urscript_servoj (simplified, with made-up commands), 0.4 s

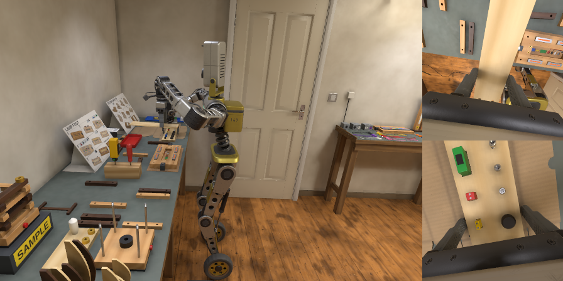R joints 75 83 -103 100 -114 71 120, 347 -511 20, -2 -29 -96, -100 7 0, 110. L joints 114 64 -81 116 114 -113 49, 340 270 341, 0 1 -100, -15 -99 -1, 57. Torso joints 465. Base. Camera 228 1566 742, -10 -93 -35, -99 9 5
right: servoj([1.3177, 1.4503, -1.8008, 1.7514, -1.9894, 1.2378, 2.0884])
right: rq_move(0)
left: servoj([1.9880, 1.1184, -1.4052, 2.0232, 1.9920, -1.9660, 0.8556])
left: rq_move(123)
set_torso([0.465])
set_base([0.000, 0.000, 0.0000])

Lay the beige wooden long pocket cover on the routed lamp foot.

right: servoj([1.3681, 1.5012, -1.7442, 1.8075, -1.9615, 1.3373, 2.0496])
left: rq_move(147)
set_base([0.000, 0.000, -0.0001])
